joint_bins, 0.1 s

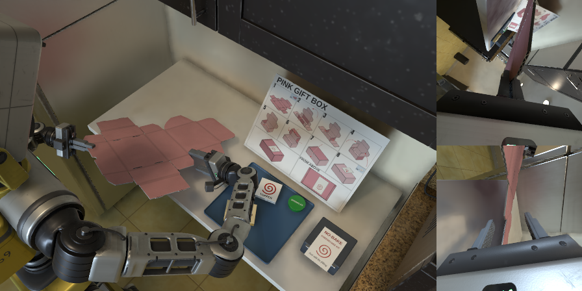R joints 60 40 -83 67 151 -61 166, 486 -90 931, -8 94 -34, -4 34 94, 64. L joints -27 16 24 104 115 -84 23, 290 220 921, 41 -91 0, 44 19 88, 3. Torso joints 477. Base. Camera 42 -587 1904, 44 40 -80, 67 -75 0

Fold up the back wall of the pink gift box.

126 121 128 128 126 134 130 148 128 128 128 128 128 128 129 0 128 128 128 128
